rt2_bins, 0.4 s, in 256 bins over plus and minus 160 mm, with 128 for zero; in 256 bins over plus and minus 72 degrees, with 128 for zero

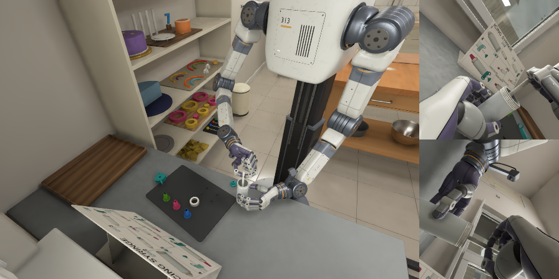R 450 72 185, 84 53 -11, -52 85 5, 0, tips 18 38 105, 19 54 108, 6 45 63, -10 44 56, -22 42 51. L 438 64 80, 47 -88 0, -88 -47 -3, 36, tips 15 -21 124, 21 -72 125, 4 -72 125, -12 -73 121, -28 -69 109. Camera 840 399 787, -47 -61 -64, -76 65 -6

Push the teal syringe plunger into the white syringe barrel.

0 125 125 110 129 125 128 255 128 128 128 128 127 128 128 128 128 128 128 128 128 128 128 128 128 128 128 128 128 198 128 128 128 128 128 128 128 128 128 128 128 128 128 128 128
